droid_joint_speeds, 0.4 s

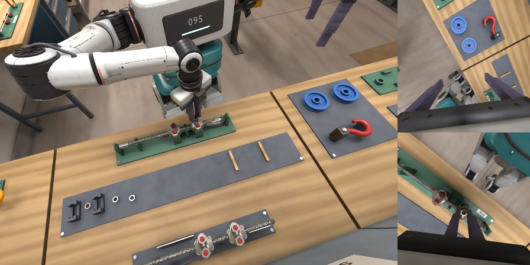R joints 112 33 -103 126 -75 79 -112, 328 -98 95, 0 0 -100, -36 93 0, 21. L joints 144 66 -105 110 -56 115 -70, 326 327 299, 0 0 -100, 88 -47 0, 128. Torso joints 341. Base. Camera 683 -216 646, -46 16 -87, 42 91 -5

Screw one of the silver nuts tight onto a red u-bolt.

[0.02, 0.00, -0.03, 0.00, 0.01, -0.02, 0.48, 0.90, 0.00, 0.00, 0.00, 0.00, 0.00, 0.00, 0.00, 0.00, 0.000, 0.000, 0.000, 0.000]
